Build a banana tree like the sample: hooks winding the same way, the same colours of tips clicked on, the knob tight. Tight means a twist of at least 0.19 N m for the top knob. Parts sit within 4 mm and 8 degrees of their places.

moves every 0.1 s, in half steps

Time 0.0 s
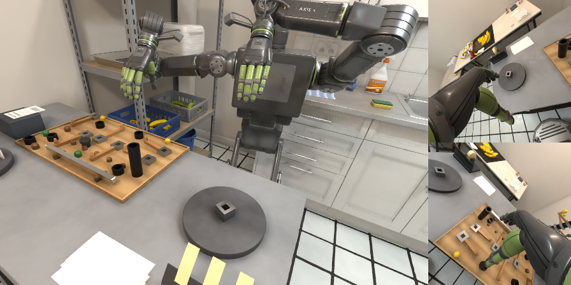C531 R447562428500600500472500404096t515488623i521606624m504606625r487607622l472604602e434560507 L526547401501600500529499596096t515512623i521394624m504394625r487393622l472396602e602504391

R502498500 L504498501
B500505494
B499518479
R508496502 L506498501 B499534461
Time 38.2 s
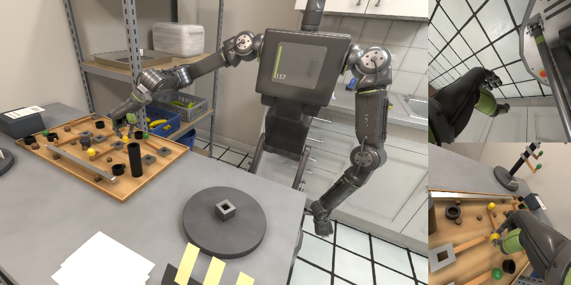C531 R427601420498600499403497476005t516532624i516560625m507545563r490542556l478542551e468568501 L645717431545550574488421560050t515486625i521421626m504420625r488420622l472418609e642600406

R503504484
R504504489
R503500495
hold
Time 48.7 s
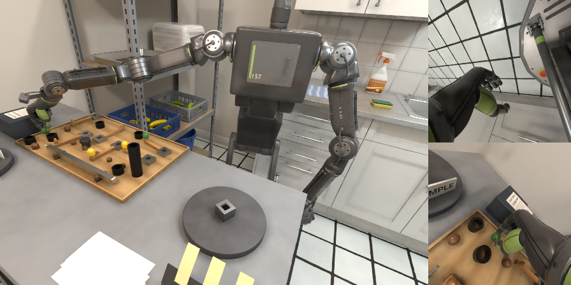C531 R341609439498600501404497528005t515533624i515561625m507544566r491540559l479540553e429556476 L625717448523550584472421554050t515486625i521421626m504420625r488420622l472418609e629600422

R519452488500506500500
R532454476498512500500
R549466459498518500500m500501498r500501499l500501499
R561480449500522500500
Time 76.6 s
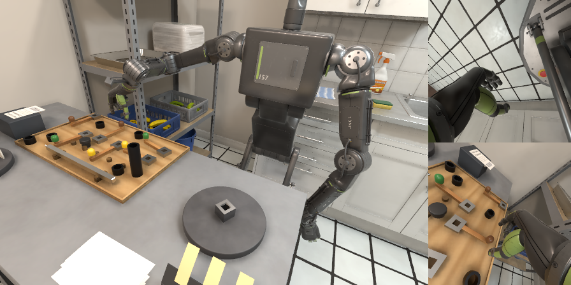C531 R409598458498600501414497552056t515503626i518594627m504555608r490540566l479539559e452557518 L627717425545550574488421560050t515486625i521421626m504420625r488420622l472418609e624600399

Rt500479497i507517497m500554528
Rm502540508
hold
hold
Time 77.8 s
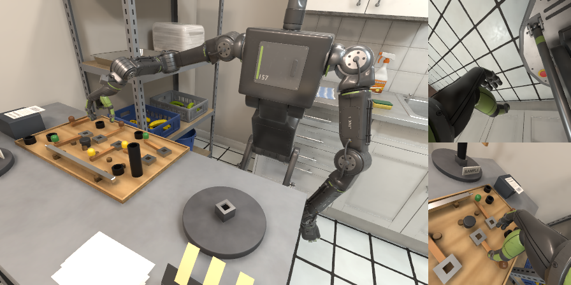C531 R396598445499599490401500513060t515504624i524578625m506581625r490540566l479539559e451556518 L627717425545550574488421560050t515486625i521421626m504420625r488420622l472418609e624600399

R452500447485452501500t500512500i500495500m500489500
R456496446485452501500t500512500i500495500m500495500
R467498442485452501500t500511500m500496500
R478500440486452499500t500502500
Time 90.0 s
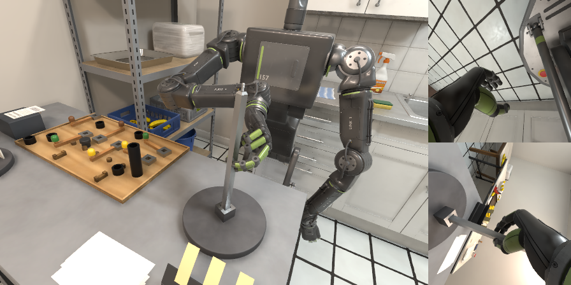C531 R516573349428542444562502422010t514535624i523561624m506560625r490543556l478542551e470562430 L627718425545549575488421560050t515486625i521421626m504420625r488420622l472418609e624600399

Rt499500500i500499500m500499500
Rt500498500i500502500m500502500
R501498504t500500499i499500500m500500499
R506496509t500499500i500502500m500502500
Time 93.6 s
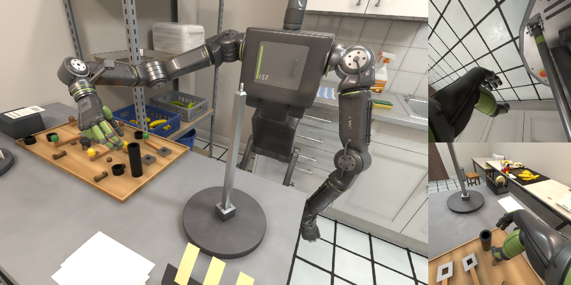C531 R437584386549587510523499403050t514514624i524579625m506579625r490540566l478539559e446557465 L627717425545549574488421560050t515486625i521421626m504420625r488420622l472418609e624600399

R508506502
R516516503
R523532507
R529544508
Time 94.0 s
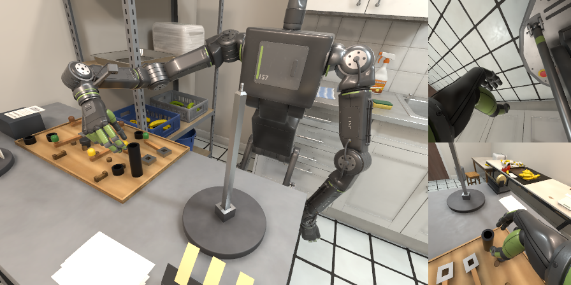C531 R439586386548587510523499403050t514514624i524579625m506579625r490540566l478539559e447560467 L627717425545549574488421560050t515486625i521421626m504420625r488420622l472418609e624600399

R531548508
R529544508
R521530506
R513518505t501505500i500495500m500495500
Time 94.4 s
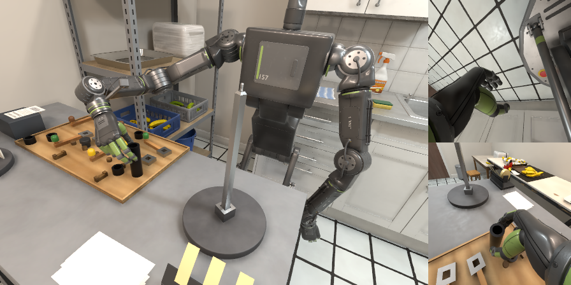C531 R445597388549587510523499403050t514514624i524579625m506579625r490540566l478539559e448565472 L627717425545549574488421560050t515486625i521421626m504420625r488420622l472418609e624600399

R507508504
R504502501498500500500t500505500m500495500
R502496500t500504500i500496500m500495500
Rt500504500i500496500m500495500
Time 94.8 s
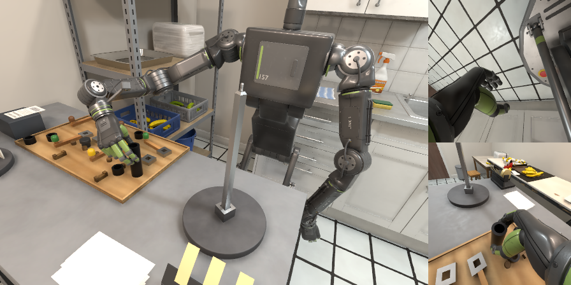C531 R445599388549587509523498403039t515519624i524573625m506573625r490540566l478539559e449566472 L627717425545549574488421560050t515486625i521421626m504420625r488420622l472418609e624600399

Rt500504500i500496500m500495500
R502498500t500504500i500496500m500495500
Rt500504500i500496500m500499500
Rt500499500i500496500
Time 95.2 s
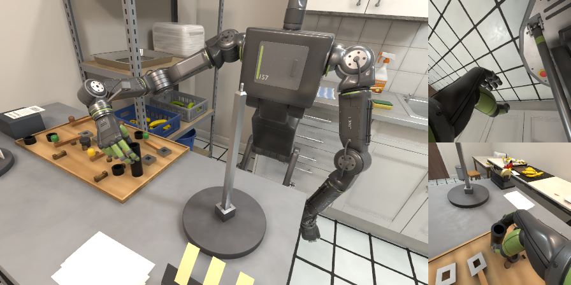C531 R445599388549587509523498403031t515523624i524569625m506569626r490540566l478539559e449566472 L627717425545549574488421560050t515486625i521421626m504420625r488420622l472418609e624600399

Rt500501500i499500500m500498499
Rt500508498i499498499m500495498r500500499l501500499
Rt501515497i499495499m500492498r500500497l501500497
Rt501516497i500494499
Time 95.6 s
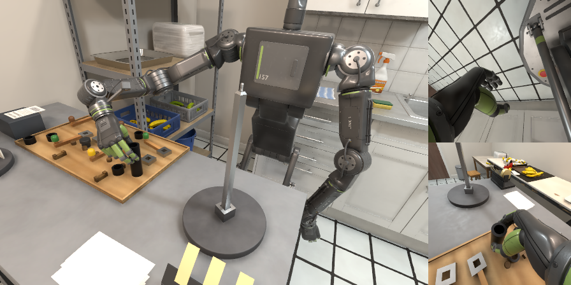C531 R445599388549587509523498403029t515523624i523568625m506568625r490540565l479539559e449566472 L627717425545549574488421560050t515486625i521421626m504420625r488420622l472418609e624600399

R504498501t501515497i499494499m500492498r500500497l501500497
R506498499i499493498m500491497r500500497l500500498
Rt501515496l500500498
Rr500500497l500500498
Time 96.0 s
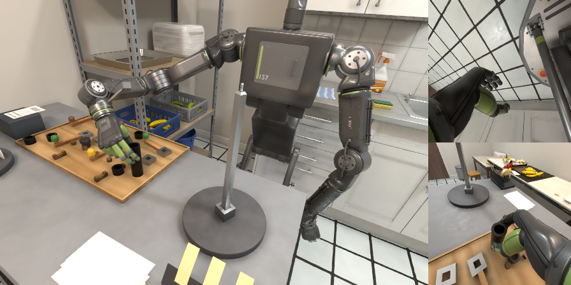C531 R446599388549587509523498403028t515525624i524567625m506568625r490540561l479539555e449566472 L627717425545549574488421560050t515486625i521421626m504420625r488420622l472418609e624600399

Rt501516496l500501498
Rm499491497r500501497l500501498
R502494502t501517496l500501498
R502488502
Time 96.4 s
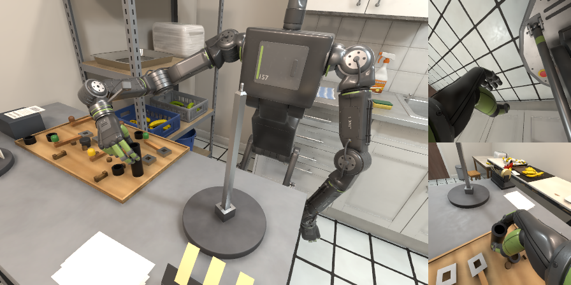C531 R446598388549587510523498403028t515525624i524567625m506568625r491541557l479541552e449566472 L627717425545549574488421560050t515486625i521421626m504420625r488420622l472418609e624600399

R502472500r499501499l500501499
R504454499
R511436494500502500500
R523422486r500501499l500501499
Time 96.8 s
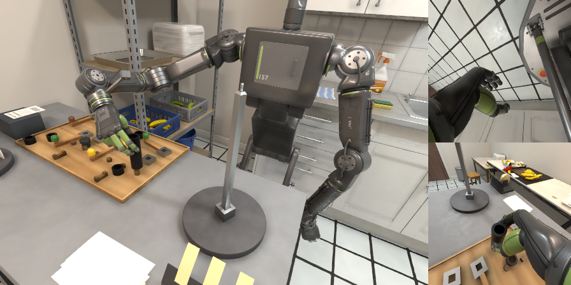C531 R447588387549587509522498402028t515525624i524567625m506568625r490542557l478541551e448564472 L627717425545549574488421560050t515486625i521421626m504420625r488420622l472418609e624600399

R535414479500504500500
R547414469500506500500
R557416463500506498500
R561418460500506498500e497476463
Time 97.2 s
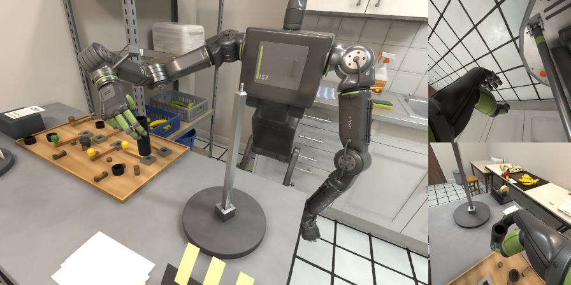C531 R457570380550586508518498402028t515525624i524567625m506568625r490542556l478542551e447560467 L627717425545549574488421560050t515486625i521421626m504420625r488420622l472418609e624600399

R564418458500506500500e498470459
R566418458500508500500
R566418458498508500500
R566418458498508500500
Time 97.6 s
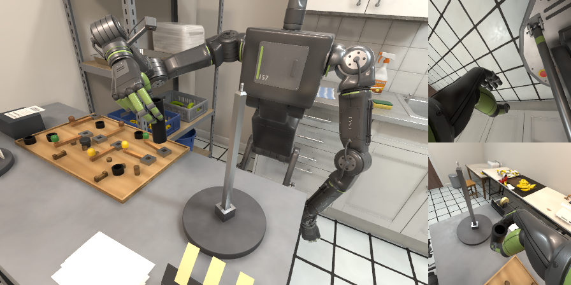C531 R469556372550587505513498401028t515525624i524567625m506568625r490542556l478542551e447553458 L627717425545549574488421560050t515486625i521421626m504420625r488420622l472418609e624600399

R564418458500508500500
R564420458500506500500
R564420458498506498500
R564418458498508498500
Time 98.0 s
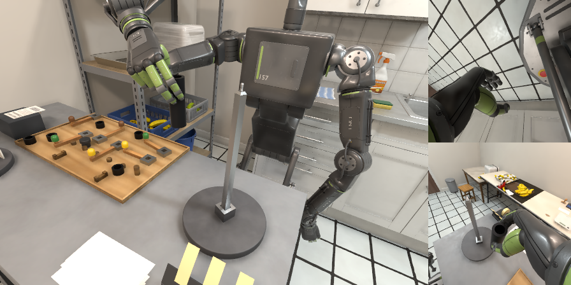C531 R485536361551586502507498400028t515525624i524567625m506568625r490542556l478542551e451545444 L627718425545549574488421560050t515486625i521421626m504420625r488420622l472418609e624600399

R564418458500508500500
R565418460500508500500
R563418460498508500500
R563420460498508500500
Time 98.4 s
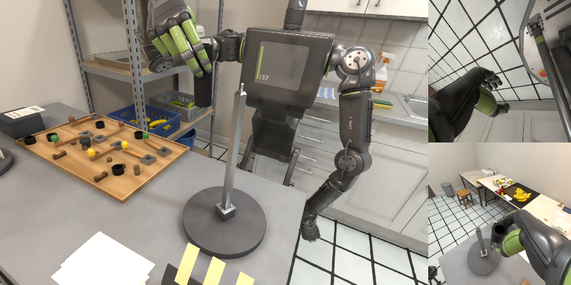C531 R497521353550586500502498400028t515525624i524567625m506568625r490542556l478542551e458532432 L627718425545549574488421560050t515486625i521421626m504420625r488420622l472418609e624600399

R559424463500506500500
R552434468500506500500
R540448476
R526464485498504500500
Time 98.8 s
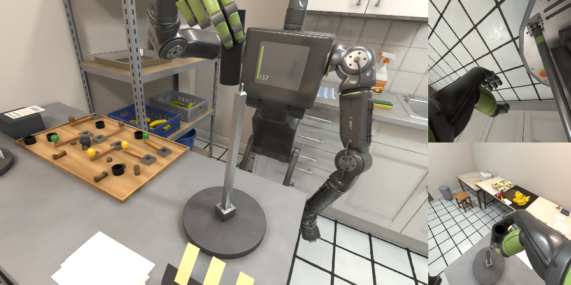C531 R509507345550586498498499400028t515525624i524567625m506568625r490542556l478542551e468520423 L627718424545549574488421560050t515486625i521421626m504420625r488420622l472418609e624600399

R514478493
hold
hold
R499496504
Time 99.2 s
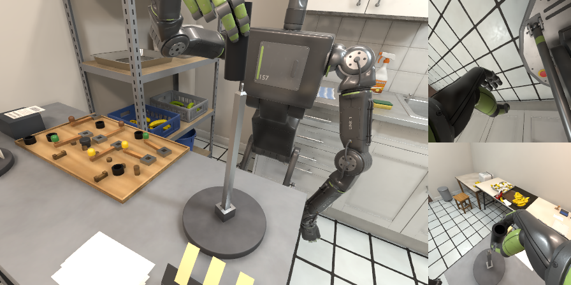C531 R510505344550586497497498400028t515525624i524567625m506568625r490542556l478542551e470518422 L627718425545549574488421560050t515486625i521421626m504420625r488420622l472418609e624600399

hold
R505498507500500502500
R510500512
R515502517499500504500
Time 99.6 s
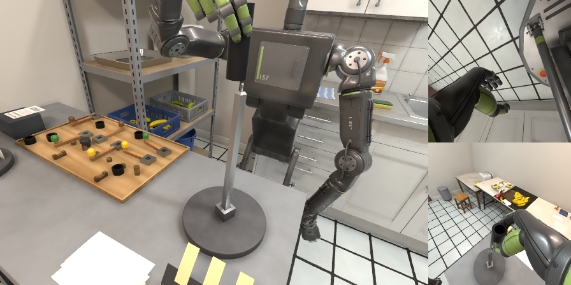C531 R511506345549587497497498400028t515525624i524567625m506568625r490542556l478542551e469518422 L627718424545549574488421560050t515486625i521421626m504420625r488420622l472418609e624600399

R522504523499500506500
R522508523
R515512517500500502500
R506518509
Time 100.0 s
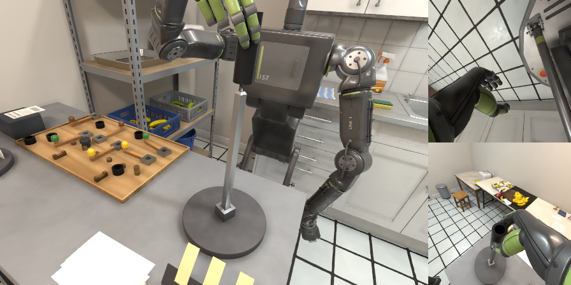C531 R515508348547588496497497400028t515525624i524567625m506568625r490542556l478542551e468521423 L627718425545550574488421560050t515486625i521421626m504420625r488420622l472418609e624600399

R503524505
R501532504
R499544504e486528509
R499558504
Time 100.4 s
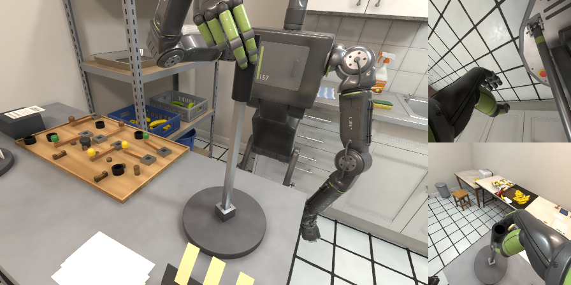C531 R515516348547588496497498400028t515525624i524567625m506568625r490542556l478542551e466526424 L627718425545549575488421560050t515486625i521421626m504420625r488420622l472418609e624600399

R499574504
R500586502
R500590502
R502592502
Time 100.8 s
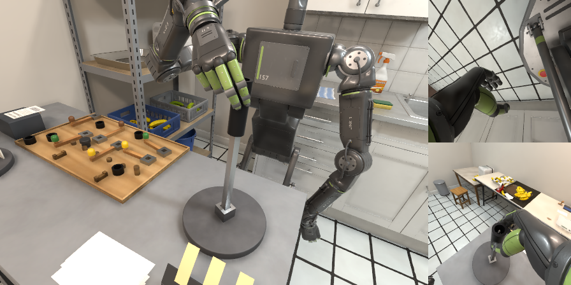C531 R515537348547588496497498400028t515525624i524567625m506568625r490542556l478542551e463539428 L627718424545549574488421560050t515486625i521421626m504420625r488420622l472418609e624600399

R500592502
R500594502
R499594504500500502500
R501594504
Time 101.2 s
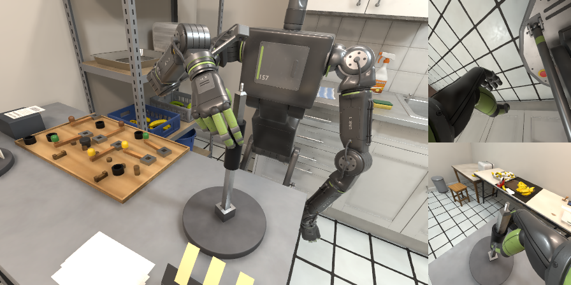C531 R515555348547588496497498400028t515525624i524567625m506568625r490542556l478542551e462552433 L627718424545550574488421560050t515486625i521421626m504420625r488420622l472418609e624600399

R502592502t500516496r500501500
R500592502
R500592502e503542527
R500584502
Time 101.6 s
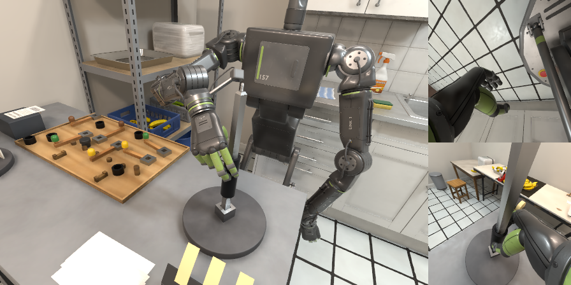C531 R515578348547588497497498400027t514525624i524567625m506568625r490543556l478542551e462563439 L627718424545549574488421560050t515486625i521421626m504420625r488420622l472418609e624600399

R500568502
R501548504
R502526502
R500510502t501508498i500496499m500495498
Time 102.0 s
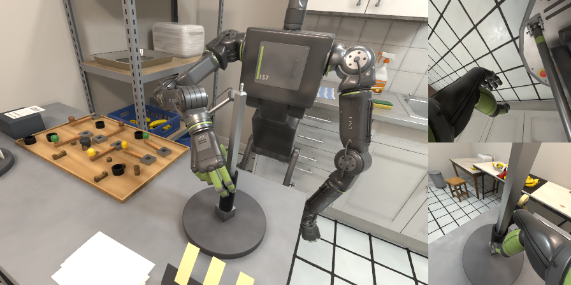C531 R515588348547588496497497400027t514525624i524567625m506568625r490543556l478542551e463568442 L627718425545549574488421560050t515486625i521421626m504420625r488420622l472418609e624600399

R500502502t501500500i500499500m500499500
Rt500498500i500502500m500502500
Rt500496500i500505500m500504500
Rt499491500i500511500m500511500r500499502l500499501
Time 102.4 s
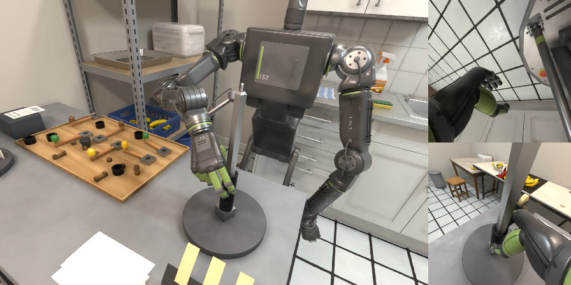C531 R515588348547588496497497400035t514521624i524571625m506571625r490543556l478542551e464569442 L627718425545549574488421560050t515486625i521421626m504420625r488420622l472418609e624600399

Rt500491500i500510500m500510500r500500504l501497503
Rt501494500r500499504l501498506
Rt501498500r500498506l500499503
Rm501500500r500498505l500500502
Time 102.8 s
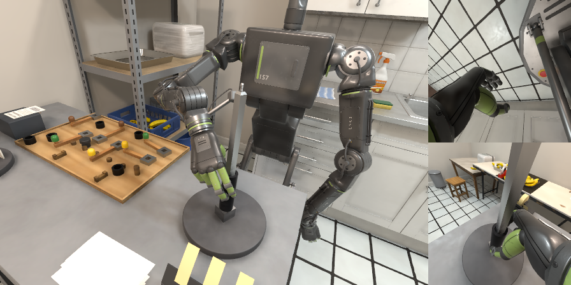C531 R515588348547588496497497400051t515514624i524579625m506580626r490541562l478540555e464569442 L627718425545549574488421560050t515486625i521421626m504420625r488420622l472418609e624600399

Rr500499504l500500502
hold
R500496502r500500502
R500494502l500500502
hold
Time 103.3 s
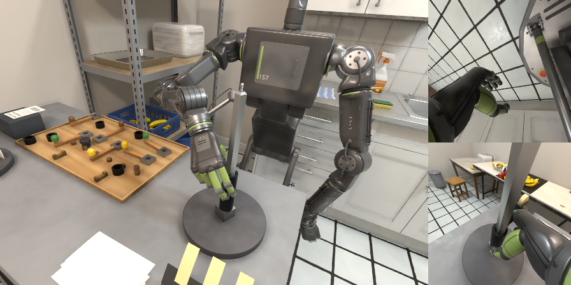C531 R515588348547588496497497400051t515514624i524579625m507580626r490540566l478540557e463569442 L627718425545549574488421560050t515486625i521421626m504420625r488420622l472418609e624600399

hold
Rl501500501
hold
hold
hold
R499498504
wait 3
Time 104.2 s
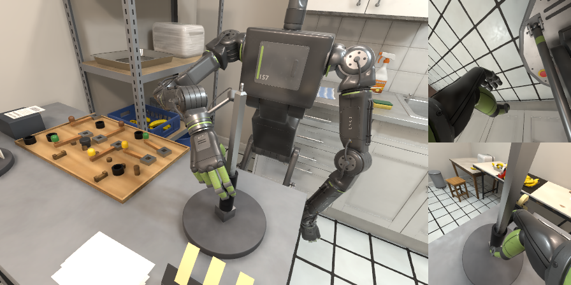C531 R515588348547588496497497400051t515514624i524579625m507580626r490540566l479540559e463568442 L627718425545549574488421560050t515486625i521421626m504420625r488420622l472418609e624600399

R496490501
R489480502
R483464505
R476452505
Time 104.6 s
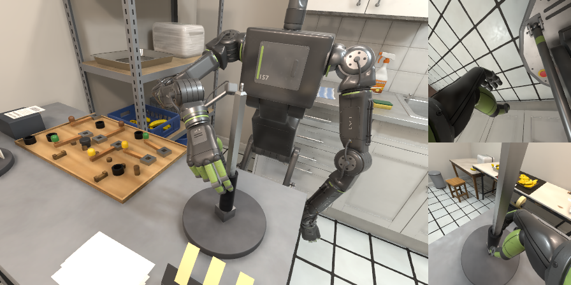C531 R513584349547588496497497400051t515514624i524579625m507580626r490540566l479540559e462567442 L627718425545549574488421560050t515486625i521421626m504420625r488420622l472418609e624600399

R473446505
R475448503
R481460504
R489474504
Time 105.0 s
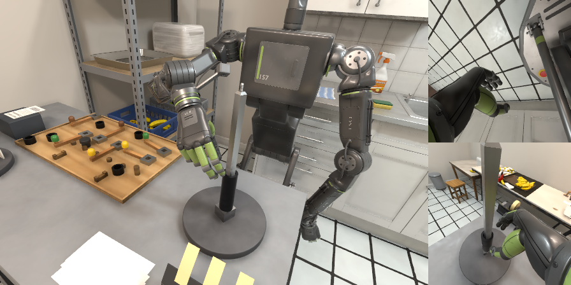C531 R507573349547588496497498400051t515514624i524579625m507580626r490540566l479540559e459562441 L627718425545549574488421560050t515486625i521421626m504420625r488420622l472418609e624600399

R495486503
hold
R500498502
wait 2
Rt500498500i499504501m499495498
Rt500490501i497513502m498479487
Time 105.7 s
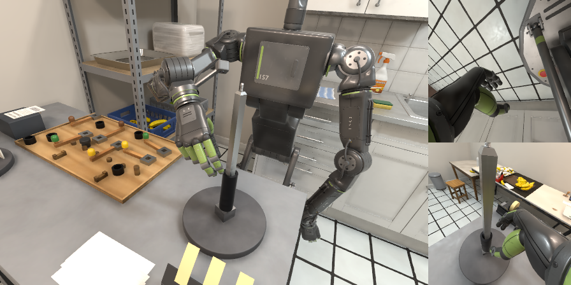C531 R507572349547588496497497400051t515514624i524580625m506578625r490540566l479540559e459561441 L627718425545549574488421560050t515486625i521421626m504420625r488420622l472418609e624600399

Rt500481500i494520500m499467468
Rt500478499i493520498m500472460
Rt500484498m501486468
Ri497506498m501497481
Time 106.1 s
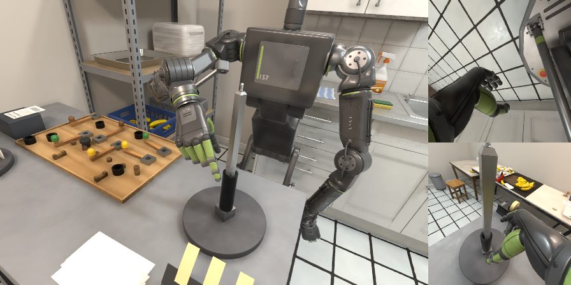C531 R507572349547588496497497400068t515491624i516604624m505544584r490540566l479540559e459561441 L627718425545549574488421560050t515486625i521421626m504420625r488420622l472418609e624600399

Rm501499491
Rm500500496
Rm500500498
hold
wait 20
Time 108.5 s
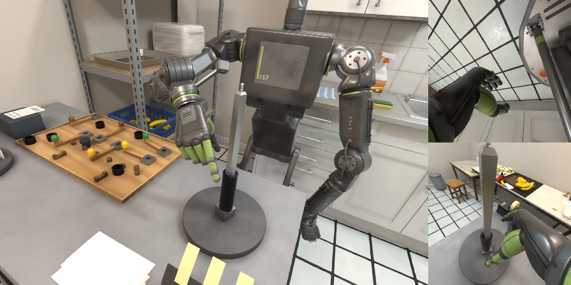C531 R507572349547588496497497400071t515488623i515605624m506543574r490540566l479540559e459561441 L627718425545549574488421560050t515486625i521421626m504420625r488420622l472418609e624600399

R490500510500506500500t500507501i500486502
R477504522500512500500t500511501i500482502
R460508537498522500500t500514501i500485501
R443510549498532500500t500512500i500489500
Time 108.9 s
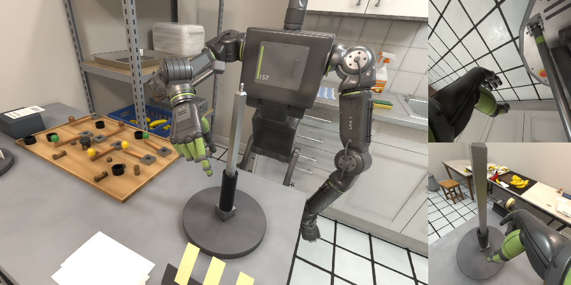C531 R502574353546588492488497401052t515499624i515589626m506543574r490540566l479540559e456562447 L627718424545549575488421560050t515486625i521421626m504420625r488420622l472418609e624600399

R428514563500540500500t500512500i500496500
R418518571500546500500t500506500i500496500e462504596
R415520574498548500500t500505500i500497500
R416518572498548500500t500501500i500499500
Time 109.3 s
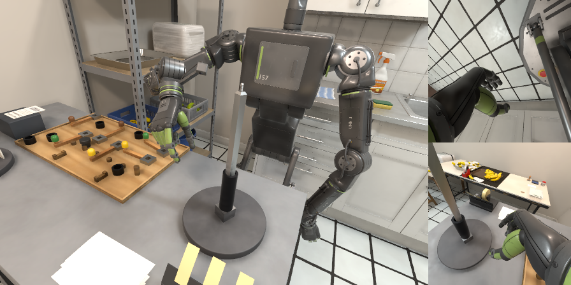C531 R484578367541588476456496410039t515509624i515583626m506543574r490540566l479540559e448564467 L627718425545549574488421560050t515486625i521421626m504420625r488420622l472418609e624600398

R418520573500548500500t500507500i500494500m500500499r500500499l500500499
R418520573500548498500t500501500i500498500m501500500r500500499l500499500
R418520571500548498500t501508499i501491499m500500498r500500498l500500499
R418518571500548500500t500499500i500502500m500500501r500500501l500500501
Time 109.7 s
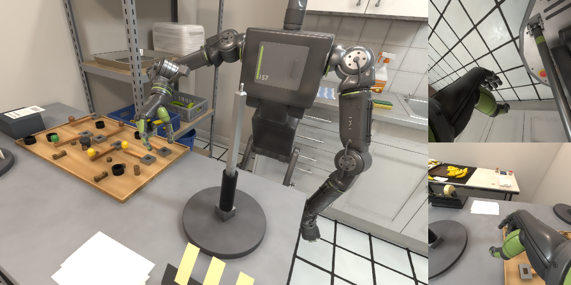C531 R465582382531587462426496432032t515514624i515578625m507544573r490540565l479539559e446562488 L627717425545549574488421560050t515486625i521421626m504420625r488420622l472418609e624600398

R418518571500548500500r500500501e495466574
R418518571500548500500
R418520569500548500500
R420520569500548500500
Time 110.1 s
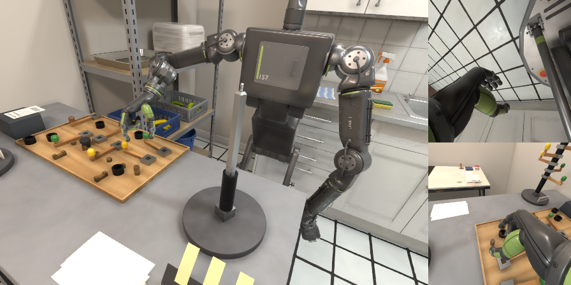C531 R447587397515587453407497463034t515513624i515581626m506543575r490540566l479539560e445554503 L627717425545550574488421560050t515486625i521421626m504420625r488420622l472418609e624600399

R418518569500548500500
R418518569500550500500
R418520569500550500500
R419520567500548500500
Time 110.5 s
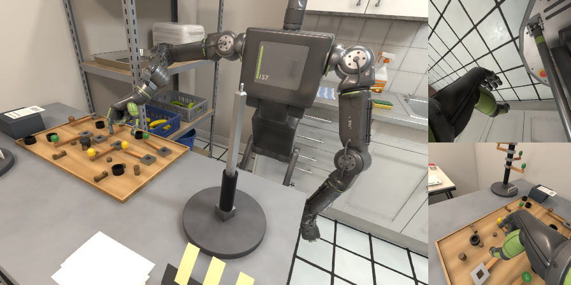C531 R427592411498587451400497499034t515513624i515581626m506543575r490540566l479539560e445546512 L627717425545550574488421560050t515486625i521421626m504420625r488420622l472418609e624600399

R421520567500548500500
R419518567500550502500
R418518569500550502500
R419518567500548500500e498490500
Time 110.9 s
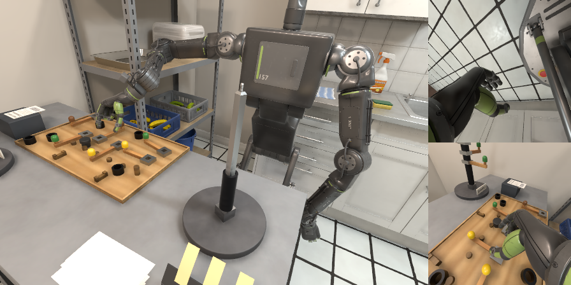C531 R409596426480587454407497535034t515513624i515581626m506543575r490540566l479539560e446542514 L627717425545550574488421560050t515486625i521421626m504420625r488420622l472418609e624600399

R419518567500548500500
R419516565500548500500
R429518559500544500500
R441514549500536500500
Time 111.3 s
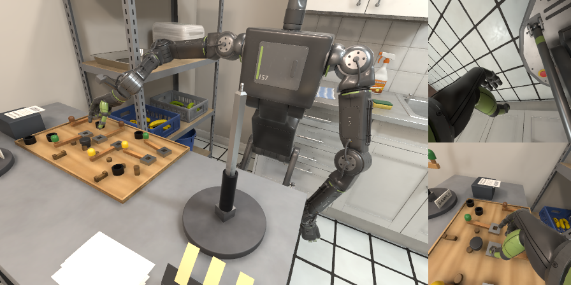C531 R390601441466587463424498565034t515513624i515581626m506544575r490540566l479539560e445543513 L627717425545550574488421560050t515486625i521421626m504420625r488420622l472418609e624600398

R458508534500526500500
R475504521500518500500
R490500510
R497498504
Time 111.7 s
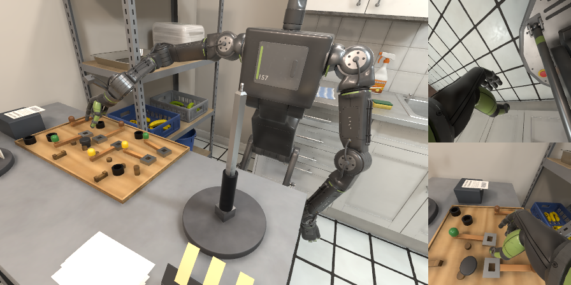C531 R383603446462587468434498575034t515513624i515581626m506544575r490540566l479539560e446546512 L627717425545550574488421560050t515486625i521421626m504420625r488420622l472418609e624600398

hold
hold
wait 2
R504496499
R505496497
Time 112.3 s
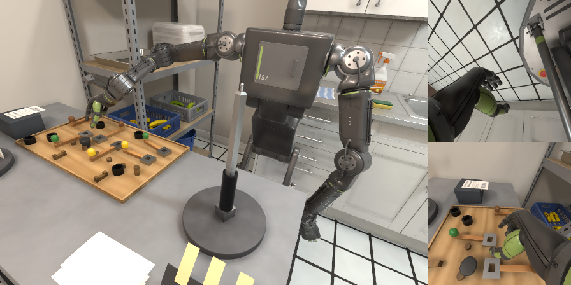C531 R383602446461587469434498575034t515513624i515581626m506544575r490540566l479539560e446547512 L627717425545550574488421560050t515486625i521421626m504420625r488420622l472418609e624600398

hold
hold
hold
R500504498
R496514497
